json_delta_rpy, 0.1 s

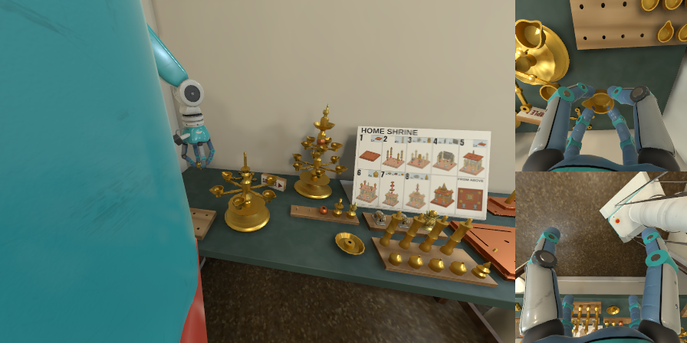R 276 -151 251, 0 0 -100, -8 100 0, 126, tips 0 -73 123, 72 0 123, 0 72 123, -72 0 123. L 216 628 175, 0 0 -100, -100 -4 0, 27, tips 0 20 123, 20 0 123, 0 -20 123, -20 0 123. Base. Head 60 28. Camera 121 79 421, 44 76 -47, 87 -50 0

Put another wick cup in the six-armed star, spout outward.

{"left": {"position": {"x": 17.7, "y": -5.1, "z": 5.7}, "rotation": {"roll": 0.0, "pitch": 0.1, "yaw": 10.6}, "grip": 0.10}}
